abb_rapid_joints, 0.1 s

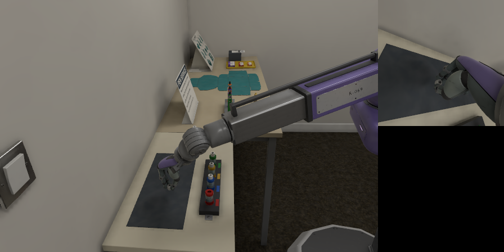R joints -30 78 211 -33 -57 63, 744 319 50, 0 0 -100, 94 -33 0, 8, tips 16 37 121, 23 61 122, 6 59 122, -8 29 69, -16 30 60. Torso joints 697. Base. Camera 423 1030 671, 28 -84 -46, -96 -29 -6
MoveAbsJ [-30.3,78.0,210.6,-33.2,-56.7,63.2], vmax, fine, tool0;
g_MoveTo 8.2;
Set_thumb [15.8,36.6,121.3];
Set_index [23.2,60.7,122.4];
Set_middle [5.7,58.8,122.3];
Set_ring [-7.9,28.8,68.7];
Set_little [-16.3,30.4,59.5];
Set_torso [697.3];
Set_base [0.0,0.0,0.0];

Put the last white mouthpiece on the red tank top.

MoveAbsJ [-32.6,79.9,163.6,-32.7,-58.8,62.3], vmax, fine, tool0;
g_MoveTo 0.0;
Set_thumb [15.8,47.0,117.7];
Set_index [22.8,56.8,121.4];
Set_middle [5.6,52.3,120.0];
Set_ring [-7.9,28.3,64.7];
Set_little [-16.3,30.3,57.9];
Set_base [0.1,-0.1,0.0];
